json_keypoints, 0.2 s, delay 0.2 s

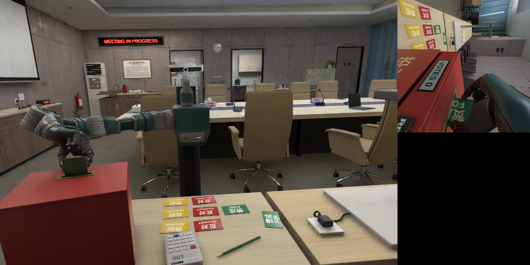R 675 -340 273, 72 27 -64, -23 96 14, 28, tips 15 16 124, 16 72 125, 6 45 62, -10 43 56, -22 42 51. Camera 1323 -25 511, -97 6 -23, 7 100 -3
{"arm": {"points": [588.8, -372.4, 349.6, 680.7, -363.3, 269.3, 669.4, -316.9, 276.2], "thumb": [15.3, 15.6, 124.5], "index": [15.5, 72.2, 125.4], "middle": [6.3, 45.3, 62.4], "ring": [-10.0, 42.6, 55.9], "little": [-21.7, 41.6, 51.1]}}

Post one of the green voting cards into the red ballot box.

{"arm": {"points": [588.2, -371.8, 349.7, 678.4, -355.4, 270.5, 670.6, -323.4, 275.2], "thumb": [15.4, 26.6, 123.4], "index": [15.8, 61.2, 123.5], "middle": [6.3, 44.6, 62.4], "ring": [-10.2, 42.9, 55.6], "little": [-21.0, 40.7, 51.8]}}
